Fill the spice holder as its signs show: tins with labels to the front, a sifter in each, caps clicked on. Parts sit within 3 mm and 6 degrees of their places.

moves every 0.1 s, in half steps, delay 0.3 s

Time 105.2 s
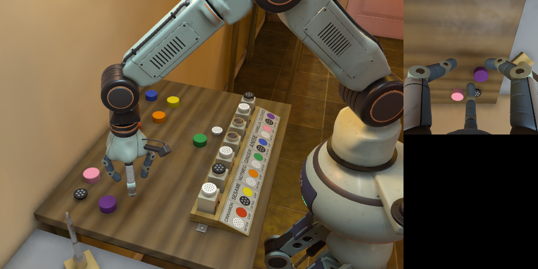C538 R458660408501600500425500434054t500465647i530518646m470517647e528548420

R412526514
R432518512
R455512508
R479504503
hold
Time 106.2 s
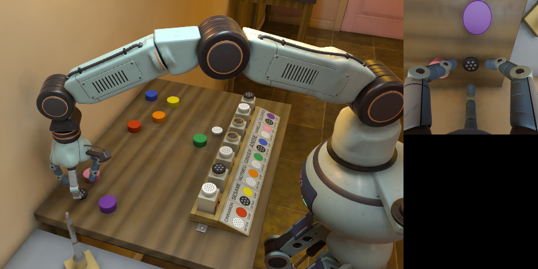C538 R427670413500600500425500434054t500465647i530518646m470517647e510581421

R499528502t500506500i496498500m504497500
R500524500t500506500i497498500m504497500
R500516500t500506500i497498500m504498500
Rt500506500i497498500m504498500
R500502500t500506500i497498500m504498500
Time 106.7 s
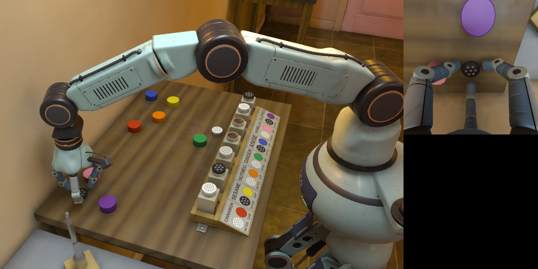C538 R427676413499600499425499434040t500474647i525515646m475514647e509584421

Rt500506499i497498500m504497500
Rt500502499i500499500m501499499
Rt500507497i492495497m509495496
Rt500513494i484491493m516490492
Rt500517492i479488489m521488489
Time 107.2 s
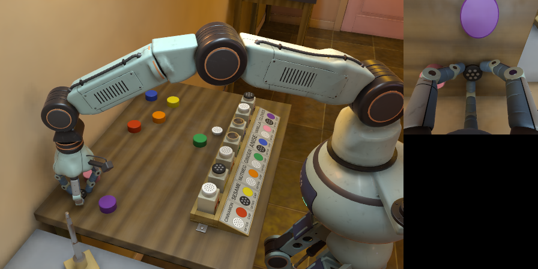C538 R427677413499600499425499434031t500480647i523513647m479513647e509584421

Rm520488489
R502500501
R507490504i481489490
R515478509
R540468523
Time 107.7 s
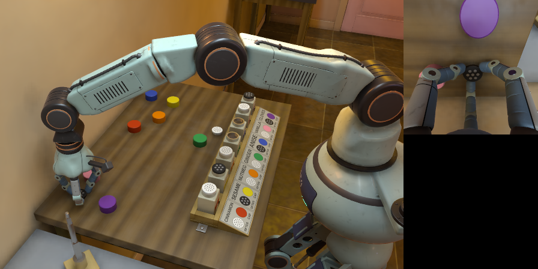C538 R427677413499600499425499434028t500482646i521513646m480512646e509585421

R565462536
R581462543
R592466550
R595470552
R593472551
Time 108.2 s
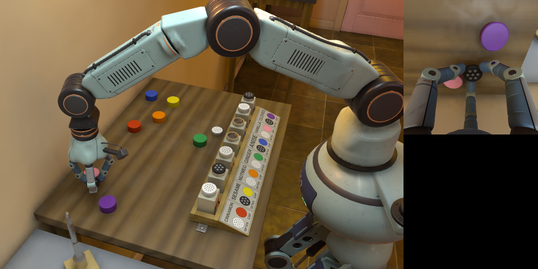C538 R440669420498600499425498434028t500482646i521513646m480512646e517564425

R593474551
R595476552
R593478551
R595478552
R593480551
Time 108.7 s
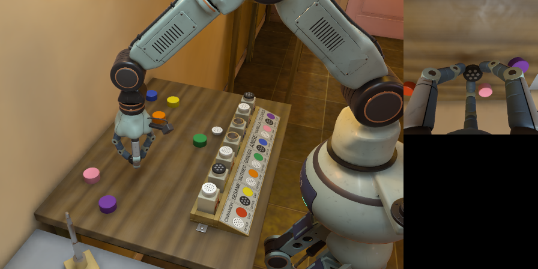C538 R465662434498600499425498434028t500482646i521513646m480512646e533543432

R593480551i481488490m520490490
R593480551
R595480552
R597480553502500497500
R595482552
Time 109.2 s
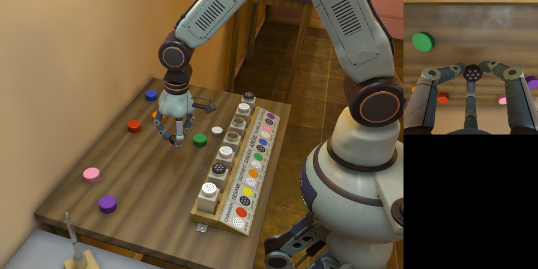C538 R488657447498600499425498434028t500482646i521512646m480512646e547532436

R595484552
R593486551
R589490550
R582496546
R558500531
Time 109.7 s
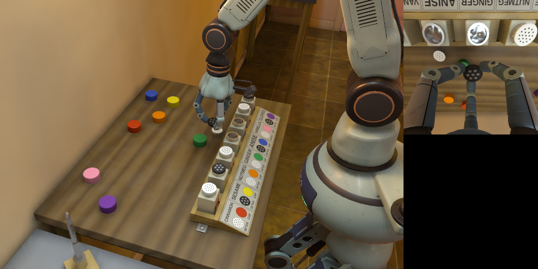C538 R517652462499600500425499434028t500482646i521512646m480512646e567522438

R535500519i480489490m519489490
R515500509
R504500505
hold
hold
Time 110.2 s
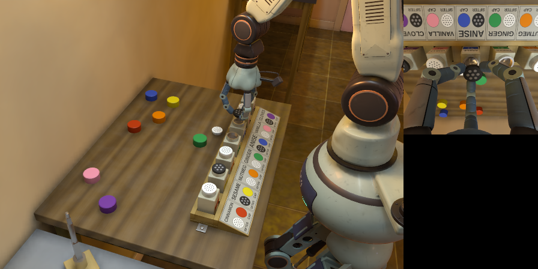C538 R531651470499600500425499434028t500482646i521513646m480512646e574520438

R499514502
R499524502
R499528502497500501500
R500524500
R503522499
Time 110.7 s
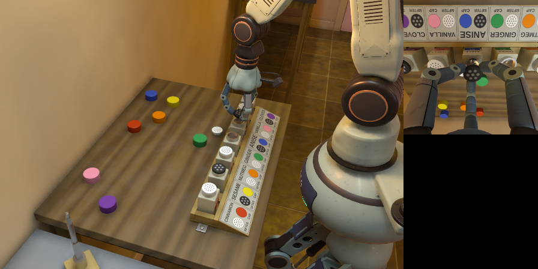C538 R531653470500600500425500434028t500482646i521513646m480512646e573520439

R500518500
R500516500
R500514500
hold
R498512499
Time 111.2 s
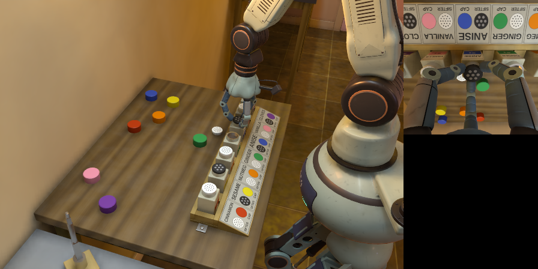C538 R531658470499600499425499434027t500482646i521513646m480512646e568522442

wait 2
R500508500t500511495i485491493m515491493
R500504500t500504498i495497498m505497498
R500504500t500499500i501500500m499500500
R500502500t500497500i502501500m498501500
R500490500t500495500i504502500m496502500
R497474501t500483500i511506500m489506500
R492462505t500485500
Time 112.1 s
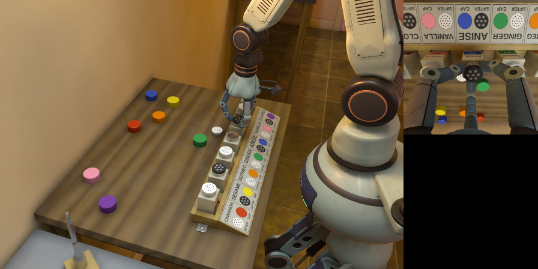C538 R531658470499600499425499434030t500481646i522513646m480512646e568522442

R484460514t500491500i504502500m494503500
R464476532
R447496545i498499501m500500501
R447524545
R459546536
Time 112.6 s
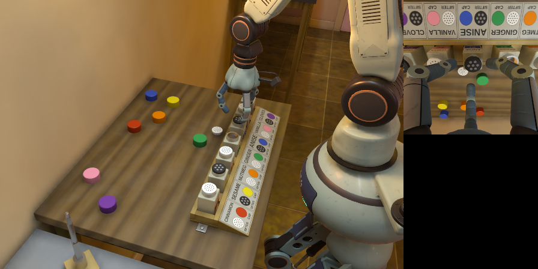C538 R528651473499600499425499434056t500465646i532518646m469518646e571521440

R474568524502500501500
R485578512
R492566505
R496542502
R500520500
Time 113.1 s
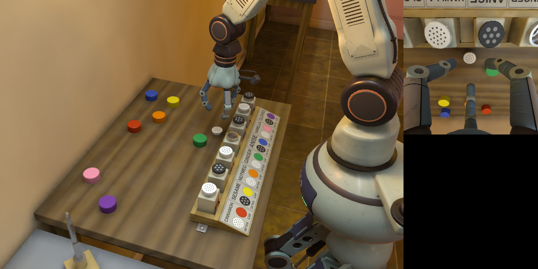C538 R517662482500600499425499434055t500465646i531518647m469518647e556530451

hold
R503500499501500498500
hold
R500500500500500500500
hold
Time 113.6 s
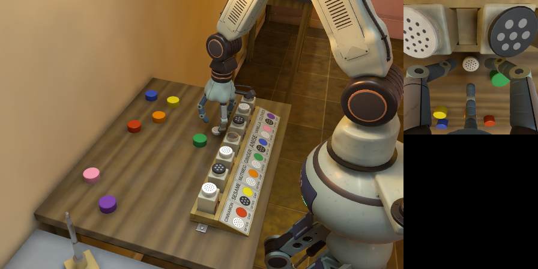C538 R517670482499600500425499434055t500465646i530518647m469518647e552532454

hold
R500512500t500504501i495497500m505497500
R500526500
R499532502t500505500i495497500m505497500
R499528502t500506500i495497500m505497500
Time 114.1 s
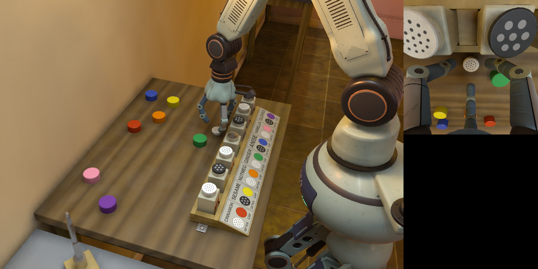C538 R517670482500600500425500434054t500465646i530518647m469518647e551533454

R500522500t500506500i495497500m505497500
R501514498t500505500i495497500m505497500
R501508498t500506500i495497500m505497500
R500502500t500506500i495497500m505497500
Rt500503500i499500500m501500500
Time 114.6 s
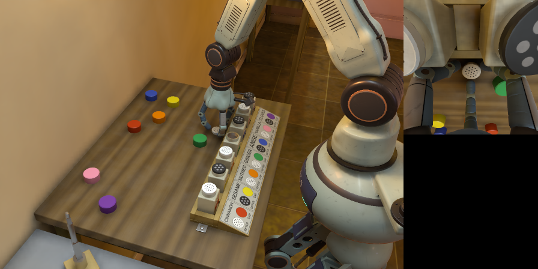C538 R517676483500600500425500434038t500473647i523513647m477514647e547536457

Rt500506497i491495496m509495496
Rt500512494i483490491m517491491
Rt500516492i478487487m522487487
hold
Rm520489489
